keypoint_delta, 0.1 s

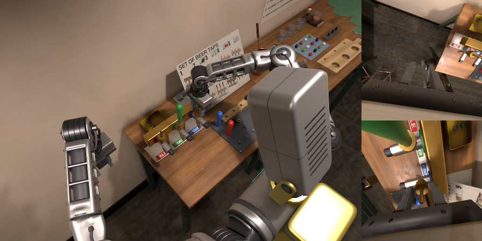R 53 867 650, 0 100 0, -62 0 78, 42. L -255 700 311, 0 100 0, 72 0 70, 34. Base. Camera 1052, -2 82 57, 100 3 0

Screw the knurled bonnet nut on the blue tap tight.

R500500500503500503497500497 L500500500 B500500500
